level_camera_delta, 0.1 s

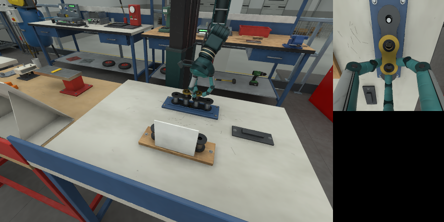R 151 348 595, 0 100 0, 76 0 65, 35, tips 0 -25 152, 24 14 151, -21 12 151. Base. Camera 441, 1 61 79, 100 -2 0

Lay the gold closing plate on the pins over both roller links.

R500502500500500500485t500533480i460476469m534481477 B500500500
